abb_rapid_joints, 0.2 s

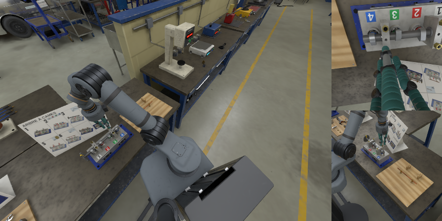R joints -22 -14 38 98 -13 51 144, 521 292 171, 0 1 -100, -85 52 1, 24. Torso joints 840. Base. Camera 3 131 854, 49 -30 -82, -52 -85 0
MoveAbsJ [-22.2,-13.9,38.2,98.3,-12.7,50.7,144.0], vmax, fine, tool0;
g_MoveTo 24.3;
Set_torso [840.5];
Set_base [0.0,0.0,0.0];

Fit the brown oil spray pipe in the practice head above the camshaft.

MoveAbsJ [-19.4,-14.6,34.8,102.4,-12.9,48.0,137.8], vmax, fine, tool0;
g_MoveTo 34.3;
Set_base [0.0,0.1,0.0];
